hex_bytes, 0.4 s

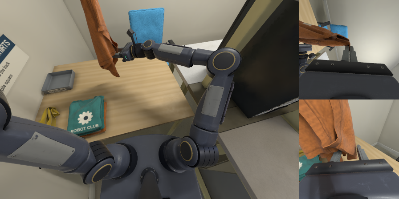R -202 347 533, -92 26 29, 30 0 96, 48. L -202 -3 483, -4 38 92, -2 -93 38, 3. Base. Head -5 58. Camera 586, 0 85 53, 100 0 0

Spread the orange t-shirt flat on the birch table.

7FD7FD817800800800902800800800800800800FFF800800800800800
